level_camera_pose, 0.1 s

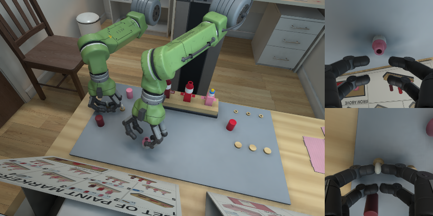R -192 567 477, 0 100 -8, 100 1 6, 7, tips 18 -12 130, 18 10 131, -18 8 129, -18 -9 129. L -39 514 310, -17 94 -28, 86 0 -51, 29, tips 18 22 131, 18 -22 131, -18 -23 131, -18 23 131. Base. Camera 1326, 3 76 65, 100 -4 0
R452642369500600492600501506007t500500500i500500500m500500500r500500500 L490628328483594472586500449029t500500500i500500500m500500500r500500500 B500500500

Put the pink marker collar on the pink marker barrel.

R452642369500600492600501506003t500501499i500498500 L490629327483594471588500452029t500500499r500499500
